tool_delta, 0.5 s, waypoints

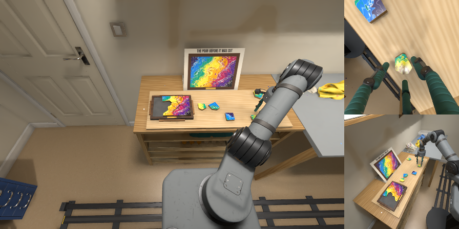R 550 743 522, -1 100 -1, -19 1 98, 65. Base. Camera 814, 0 82 58, 100 0 0

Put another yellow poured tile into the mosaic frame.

R496498504500499501500 B500500500
